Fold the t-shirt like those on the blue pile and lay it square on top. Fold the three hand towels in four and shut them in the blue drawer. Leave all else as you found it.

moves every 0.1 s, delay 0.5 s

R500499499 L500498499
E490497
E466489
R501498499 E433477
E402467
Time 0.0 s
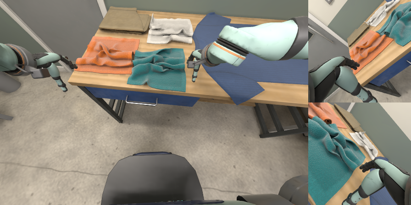C564 R537582329500600500496500600081t513490603i518589604m503590605e605515279 L424571309500600500504500400080t513510603i518411604m503411605e375508234 E498546

E383461
E381460
E397465
E428475
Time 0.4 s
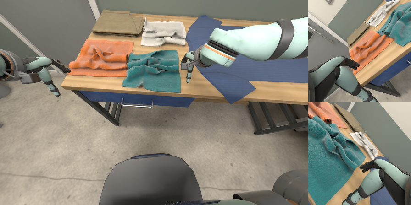C563 R529582331500600500488500599081t513490603i518589604m503590605e601516287 L418572303500600500512500401080t513510603i518411604m503411605e375508224 E493545

hold
hold
hold
hold
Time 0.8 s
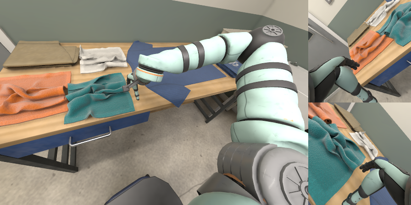C549 R481587332500600500444500583081t513490603i518589604m503590605e565520325 L394576257500600500555500417080t513510603i518411604m503411605e391512166 E465535

hold
hold
hold
R501497499 L502497499
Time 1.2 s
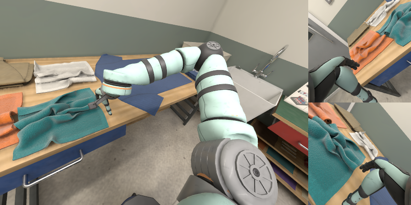C543 R462589327500600500430500572081t513490603i518589604m503590605e546522335 L391578237500600500570500428080t513510603i518411604m503411605e405514147 E454531

R501492499e500498500 L502493498e504487503
R501487499e501494499 L501487498e508474505
R502483499501500501500e501488497 L502482498501500501500e512464508
R502480499e501484496 L502479498e513459510
R502476499e501480495 L502475498e514456511
R501473499e501477494 L501472499e515455511
R501474500e501478494 L501474499e513460511
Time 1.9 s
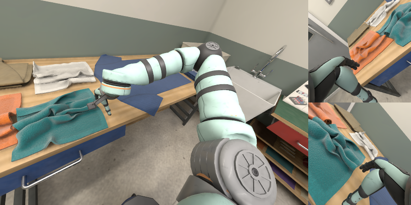C543 R462588327500600500430500571081t513490603i518589604m503590605e546523335 L391578236500600500570500429080t513510603i518411604m503411605e406514147 E454531

R500476500e501479495 L501476499e511464510
R500478500e500480495 L500477499e510467510
R501479499e501481495 L500478499e509469509
R501480499e500481495 L501480499e507472509
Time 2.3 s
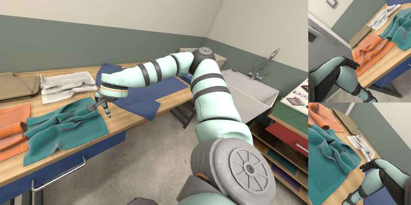C541 R457590331499600501429499571081t513490603i518589604m503590605e542526338 L387580240499600501571501429080t513510603i518411604m503411605e407508153 E454531

R501479500e500481495 L501479500e507472509
R501480499e500481495 L501480500e507473509
R501481499e500482496 L501481499e506475508
R500479500e500482496 L501479499e505476506
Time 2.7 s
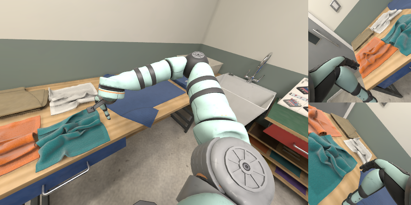C539 R451591336499600501429499570081t513490603i518589604m503590605e537528341 L381581244499600501571501430080t513510603i518411604m503411605e408503161 E454531

R500478500e500480495 L500477499e505476506
R501479499e500480495 L500479499e503478505
R501480499e500481496 L501480500e501480504
R501479500e500481496 L501479500e500481502
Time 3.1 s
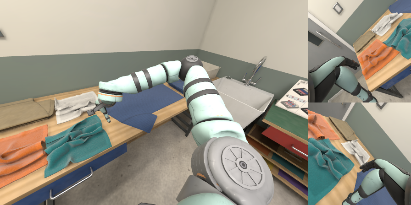C537 R446593340499600501429499570081t513490603i518589604m503590605e533530343 L377583248499600501571501430080t513510603i518411604m503411605e408502168 E454531

R501477500e500480496 L501477499e500482500
R500479499e499480496 L500478499e500483500
R500481499e499482496 L501480499e499484501
R501480500e500482497 L501480499e499484501
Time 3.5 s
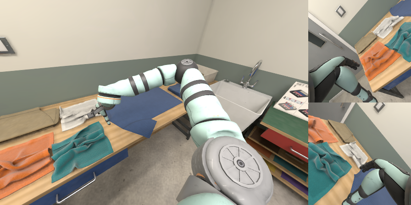C536 R442595343499600501428499570081t513490603i518589604m503590605e529531345 L373585251499600501571501430080t513510603i518411604m503411605e407502173 E454531

R501480500e500482497 L501480500e499483501
R501480499e499481497 L501480500e499483501
R501479499e499481497 L500479500500500500500e499483501
R501481500499500500500e499482498 L500481499e499484502
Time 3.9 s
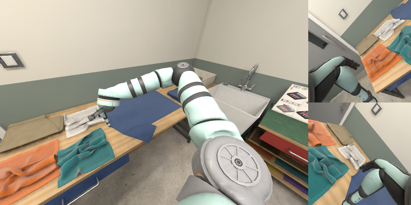C534 R438596347499600501428499570081t513490603i518589604m503590605e526532346 L370586255499600501572501430080t513510603i518411604m503411605e404504176 E454531

R500486500e498485498 L501485499e498485503
R500490499e497490499 L501490500e498489504
L501495500500500500500e499495503
hold
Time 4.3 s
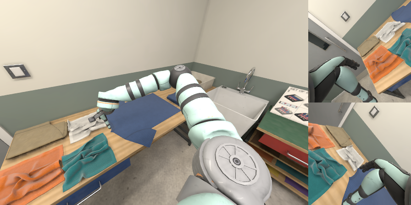C533 R435598349499600501428499570081t513490603i518589604m503590605e524533347 L367587257499600501572501430080t513510603i518411604m503411605e401506179 E454531

R501498500
hold
L501497499500500500500
hold
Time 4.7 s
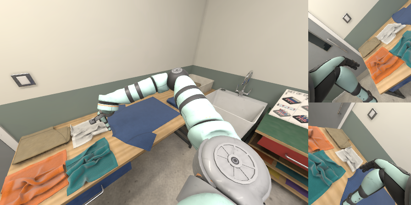C533 R433600351499600500428500569081t513490603i518589604m503590605e521535348 L365590259499600500572501430080t513510603i518411604m503411605e398508181 E454531

R506500499 L502501496
R513505500 L502507493e493509492
R521510501 L503513488e488516486
R527515500 L504519483e490516486
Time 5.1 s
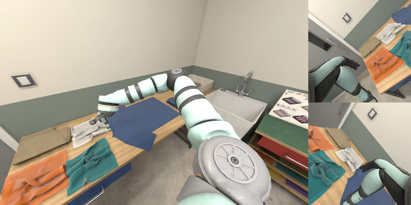C533 R433600351499600500428500570081t513490603i518589604m503590605e522535348 L365590259500600500572500430080t513510603i518411604m503411605e399508181 E454531

R533519500500500499500 L504523480e492514488
R537521501 L505526479e493514489
R537521501 L505526478e493515489
R538522501 L504527478e493517488
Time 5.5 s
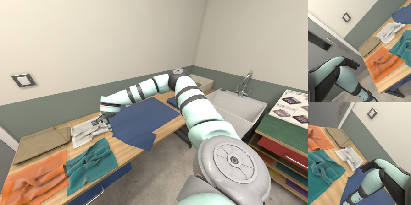C533 R436602351499600500428500570081t513490603i518589604m503590605e524536349 L365592258500600500572500430080t513510603i518411604m503411605e397510179 E454531

R538521501 L504527478
R537522501 L504528478e495513493
R537522501 L504527478e496510496
R537522501 L504527478e497508499
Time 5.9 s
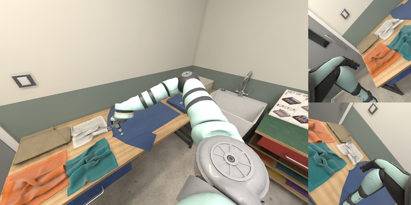C533 R450611352500600500428500569081t513490603i518589604m503590605e535539350 L366603250500600500572500430080t513510603i518411604m503411605e393516173 E454531

R534520501 L504525480e497507500
R528517500e527518494 L504521483e497507501
R524514500e534532489 L503517485e497504504
R525514500e538538484 L503517485e497501511
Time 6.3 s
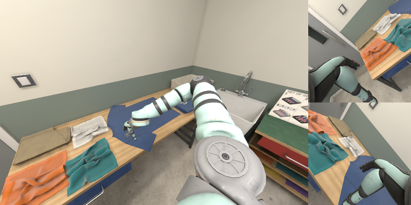C533 R466621353500600500428500569081t513490603i518589604m503590605e548543349 L368616241500600500572500430080t513510603i518411604m503411605e390523168 E454531

R527515500e538538479 L503518485e497498519
R527515501e535536477 L503519485e496498526
R528516501e533534474 L503518485e497497536
R531518502e530528472 L502511489e499497529
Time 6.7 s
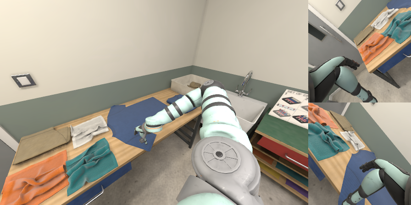C533 R480630353500600500428500569081t513490603i518589604m503590605e560548346 L369627232500600500572500430080t513510603i518411604m503411605e389527167 E454531

R524514501501501500500e522518479 L501503495500500499500e500499512
R511504499e508507491
Re502502498
R500498499
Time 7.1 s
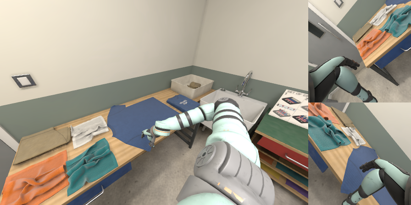C533 R491638354500600499428501569081t513490603i518589604m503590605e576564338 L370636225500600500572500430080t513510603i518411604m503411605e387527175 E454531

hold
hold
R501498499
R501497498 L501497499
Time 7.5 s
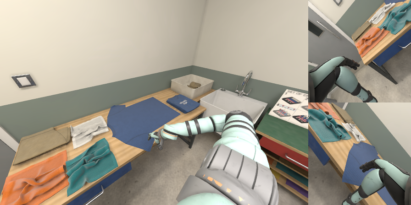C533 R500643354500600500428500570081t513490603i518589604m503590605e585572329 L370639223501600500572500430080t513510603i518411604m503411605e387527182 E454531

R501497498 L501497498
hold
hold
hold
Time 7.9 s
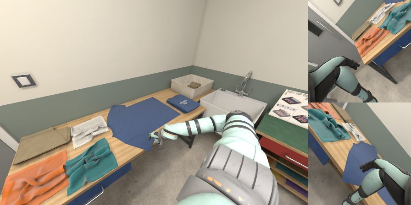C533 R500643354500600500428500570081t513490603i518589604m503590605e586572329 L371639223501600500572500430080t513510603i518411604m503411605e387526182 E454531

B500498500
B502493499
B504486498
B505478497
B506471496
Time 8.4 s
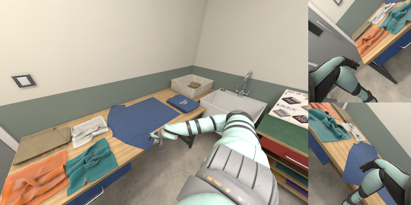C533 R500643354500600500428500570081t513490603i518589604m503590605e586571330 L371639222501600500572500430080t513510603i518411604m503411605e387526182 E454531

B508465495
B510459495
B511454494
B512449493
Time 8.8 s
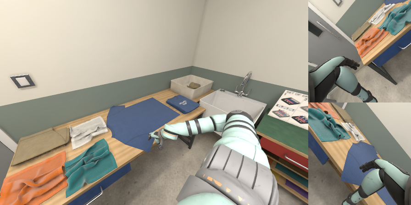C532 R501642355500600501428500570081t513490603i518589604m503590605e587571331 L371639223501600501572500430080t513510603i518411604m503411605e388526183 E454531

B513444493
B514440492
B514437491
B515434491
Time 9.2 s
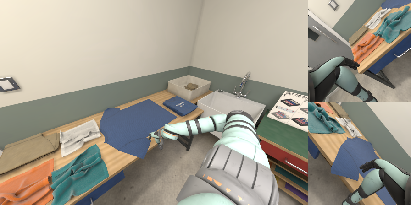C532 R501643355500600500429500570081t513490603i518589604m503590605e586571330 L371639223501600500572500430080t513510603i518411604m503411605e387526183 E454531

B516433492
B516432491
B515432491
B515432491
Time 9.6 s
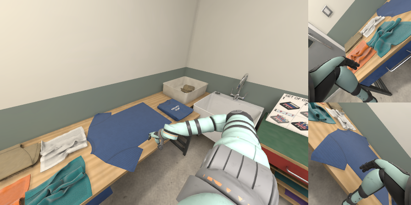C532 R501643354500600501429500570081t513490603i518589604m503590605e586571330 L371639223501600500572500430080t513510603i518411604m503411605e388526182 E454531

B515433491
B515436491
B514439492
B513442493
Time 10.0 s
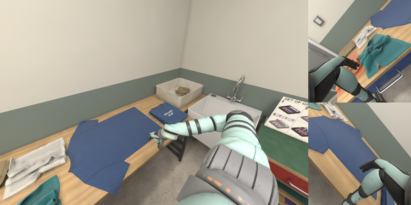C533 R500643354500600500428500570081t513490603i518589604m503590605e586571329 L371639222501600500572500430080t513510603i518411604m503411605e387526182 E454531

B513447493
B512452493
B510457494
B508462495
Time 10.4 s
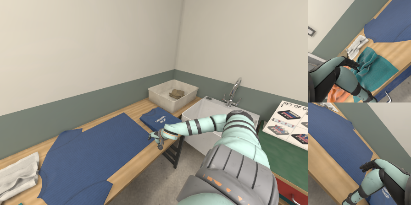C533 R500643354500600500428500570081t513490603i518589604m503590605e585571329 L371639222500600500572500430080t513510603i518411604m503411605e387526181 E454531

B507468496
B506475497
B504483498
B502490499
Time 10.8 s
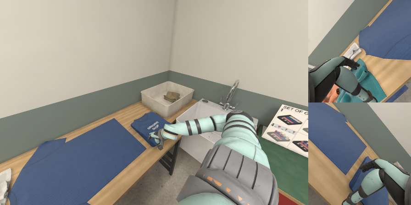C533 R500643354500600500428500570081t513490603i518589604m503590605e585571329 L370639222500600500572500430080t513510603i518411604m503411605e386526181 E454531

hold
hold
hold
hold
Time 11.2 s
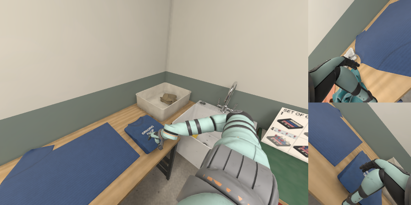C533 R500643354500600500428500570081t513490603i518589604m503590605e585571328 L370639222500600500572500430080t513510603i518411604m503411605e386526180 E454531

hold
hold
hold
hold
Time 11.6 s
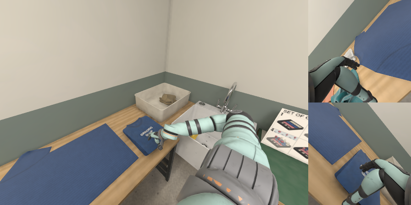C533 R500643354500600500428500570081t513490603i518589604m503590605e586571329 L370639222501600500572500430080t513510603i518411604m503411605e387526181 E454531

hold
E503502
E521513
E551532
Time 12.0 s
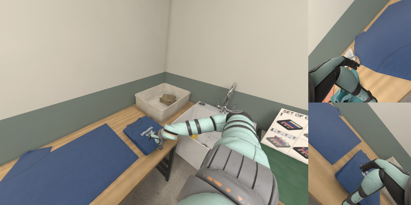C533 R500643354500600500428500570081t513490603i518589604m503590605e586571329 L371639222501600500572500430080t513510603i518411604m503411605e387526182 E454531

E584552
E606566
E610568
E595558
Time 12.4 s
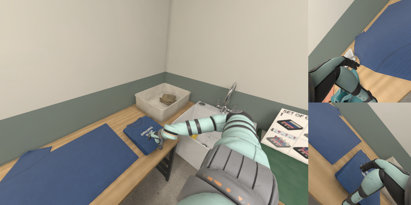C533 R501643354500600500429500570081t513490603i518589604m503590605e586571329 L371639223501600500571500430080t513510603i518411604m503411605e387526182 E454532

E563539
hold
hold
hold
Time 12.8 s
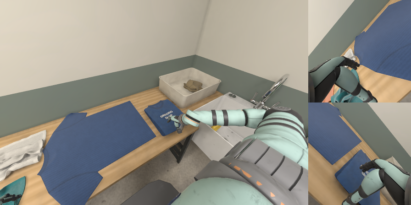C544 R538639349500600500453500588081t513490603i518589604m503590605e612567300 L375635262501600500548500412080t513510603i518411604m503411605e378522218 E472542

hold
hold
hold
hold
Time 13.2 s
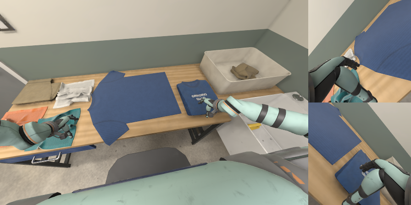C556 R574635332500600500484500599081t513490603i518589604m503590605e629563262 L392631303501600500516500401080t513510603i518411604m503411605e381518260 E491554

L499498499
L496495499501501502500
L492491499502503506500e496496491
L487488498502505509500e493495485
L484485497502506511500e492493481
L481481496503507513500e491493477
L480480494503509515500e489494472
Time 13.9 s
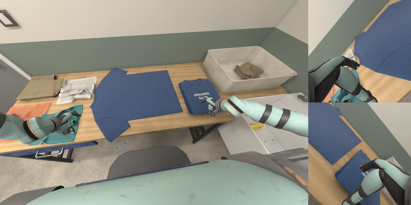C556 R576635332500600500485500599081t513490603i518589604m503590605e629563260 L393631305500600500515500401080t513510603i518411604m503411605e381518262 E491554

L480480492502510518500e488497469
L482481490500510519500e487501465
L486483489499511519500e486507462
L489487488498512519500e483516457
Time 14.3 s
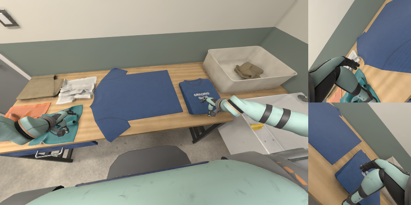C556 R576634331500600500485500599081t513490603i518589604m503590605e629563260 L387626304488599503508504400080t513510603i518411604m503411605e379515256 E491554

L489493488499506515500e481530453
L487504488503495506500e481547453
L489517488506486497500e485561457
L497526490506482492500
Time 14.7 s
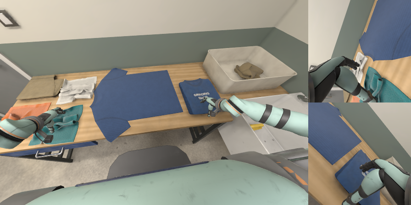C556 R576635332500600500485500599081t513490603i518589604m503590605e629563260 L378617302464593509492507401080t513510603i518411604m503411605e373514242 E491554

L510532495505482489500
L524535500503485486500e506577484
L537535505501489485500e513576492
L547532509500492485500e519572502
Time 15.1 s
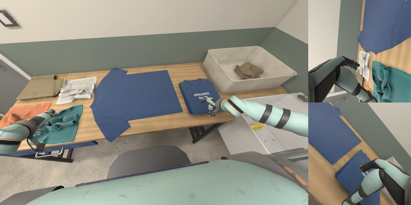C556 R576635332500600500485500599081t513490603i518589604m503590605e629563260 L372615297447584512485504401080t513510603i518411604m503411605e365527222 E491554

L554528513499496485500e524566509
L559522515498499486500e527558514
L560515515499501487500e529550518
L557508515499503488500e528541518
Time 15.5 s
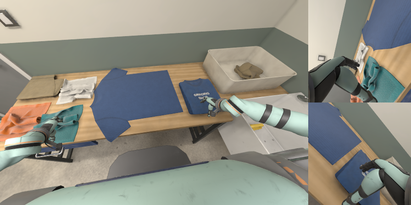C556 R576634332500600500485500599081t513490603i518589604m503590605e629563261 L376630295460591505512511401080t513510603i518411604m503411605e365560210 E491554

L551504513499504490500e526533518
L543500510499504491500e522524516
L534499508500503493500e518518513
L524498505500503496500e513512509
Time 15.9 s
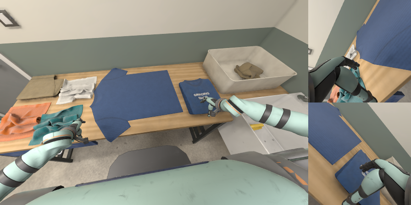C556 R576635332500600500485500599081t513490603i518589604m503590605e629563261 L400643300480598501522506403080t513510603i518411604m503411605e375590214 E491554

L512498502500502498500
L503498500
L500498499500500499500
hold
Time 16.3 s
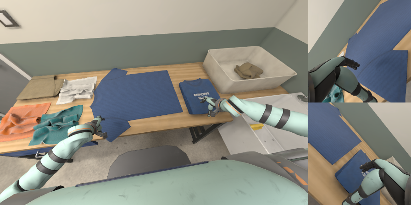C556 R576635332500600500485500599081t513490603i518589604m503590605e629563260 L423646306496600500517501402080t513510603i518411604m503411605e386605221 E491554

L499499500
hold
R497499499499501502500
R492500498498503507500
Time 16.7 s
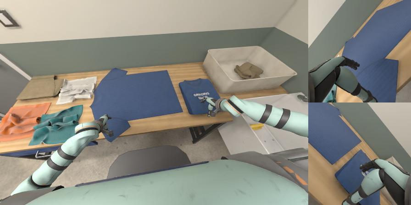C556 R576635332500600500485500599081t513490603i518589604m503590605e629563260 L430646307499600500515500401080t513510603i518411604m503411605e390609224 E491554

R486500498496507513500e499504501
R480500497494510519500e499505501
R473499497492514525500e497508503
R466496498489518532500e497510503
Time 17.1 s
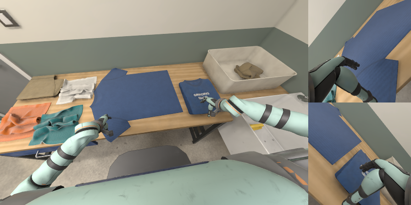C556 R576635332500600500485500599081t513490603i518589604m503590605e629563260 L430646308500600500515500401080t513510603i518411604m503411605e390609224 E491554

R462491500486521538500e496512503
R460486504482524543500e495514504
R460479509479528547500e494515505
R462473514475531551500e493517505
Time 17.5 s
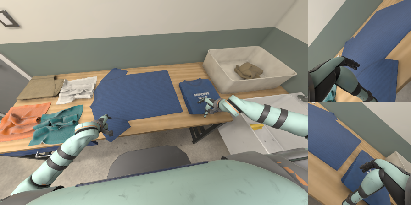C556 R569635331481598495494504600081t513490603i518589604m503590605e628565261 L430645308500600500515500401080t513510603i518411604m503411605e390609224 E491554

R468468520470533555500e492519505
R478467527466535559500e491519506
R488468533463536561500e490519507
R499474538459537563500e489520507
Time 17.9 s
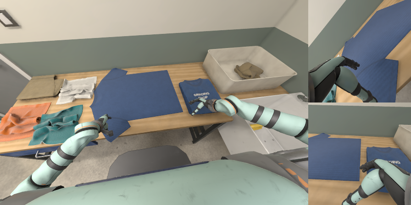C556 R551631331429570490517530594081t513490603i518589604m503590605e627570262 L430645308500600500515500401080t513510603i518411604m503411605e390609224 E491554

R509484540457536566500e487520508
R517496539456536567500e486520509
R523512535455536567500e485519509
R523525528456536566500e485517510
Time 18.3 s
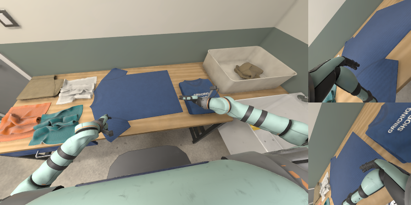C556 R536616341402495521509581558081t513490603i518589604m503590605e623578265 L430646308500600500515500401080t513510603i518411604m503411605e390609224 E491554

R519532519458536563500e485515511
R514537510461535560500e485513511
R509537502464535555500e486510510
R503533494466534550500e488508509
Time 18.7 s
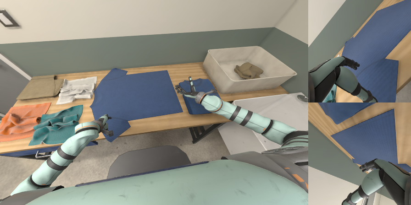C556 R542608361463458583440578514081t513490603i518589604m503590605e617587269 L430646307500600500515500401080t513510603i518411604m503411605e390609224 E491554

R498527488469531544500e490506508
R494520485472529538500e492504508
R492514483475526532500e493503508
R490509482477523526500e495502506
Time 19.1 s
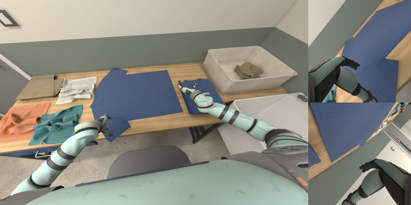C556 R552624371532520593405506531081t513490603i518589604m503590605e611594273 L430645307500600500515500401080t513510603i518411604m503411605e390609224 E491554

R489505482479519521500e495501506
R489501483482515517500e496500505
R490499485486513514500e497500504
R492499487489510511500e498500503
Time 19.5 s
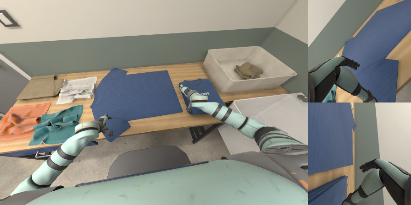C556 R552639366532580550440476577081t513490603i518589604m503590605e606598276 L430646307500600500515500401080t513510603i518411604m503411605e390609224 E491554

R494499490491506507500
R496498494495503504500
R498498497498502502500
hold
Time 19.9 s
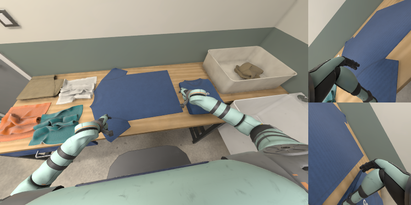C556 R547643357511598514473489596081t513490603i518589604m503590605e604598279 L430646307500600500515500401080t513510603i518411604m503411605e390609224 E491554

hold
R501501499t500501500i500499500m500499500 L500501499t500499500i500501500m500501500
R501505499t500505501i500497501m500498500 L500505499t500494501i500504501m500502500
R500509499t500519504i500488503m500493501 L500508498t500498501i500501501
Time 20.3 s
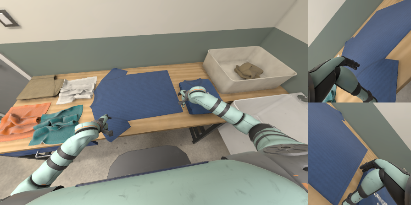C556 R544643353500600501485499599081t513490603i518589604m503590605e603598279 L430646307500600500515500401080t513510603i518411604m503411605e390609224 E491554

R500511500t500505501i500495501m500497500 L499509498t500490502i500506502m500503500
R501512500t500501500i500498500m500499500 L499511499t500479503i500514503m500507501
R501512500t500503500i500499500m500499500 L499511499t500495500i500504500m500505500
R500513499t500497499i500501499 L499511498m500505500
